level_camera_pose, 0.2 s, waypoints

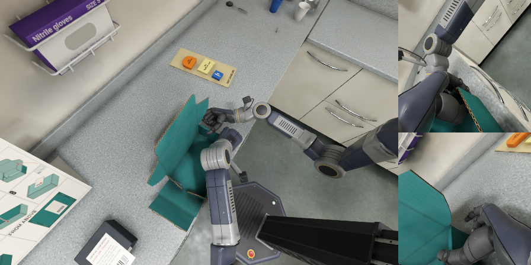R 55 649 308, -73 26 -63, -58 24 78, 54, tips 40 -3 122, 15 90 126, 6 43 74, -10 41 66, -21 39 60. L 155 663 240, -5 98 20, -70 11 -71, 3, tips 17 -39 122, 25 -59 124, 4 -54 124, -13 -51 120, -27 -57 110. Base. Camera 694, 6 91 40, 100 -6 0
R514662327427526437442524578054t500500500i500500500m500500500r500500500l500500500 L539666310495598520430511429003t500500500i500500500m500500500r500500500l500500500 B500500500

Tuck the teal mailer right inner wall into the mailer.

R513667326427528438441520578039t463529501 L539668310496598518429510430000t497469484i495520490m501513493r501501499
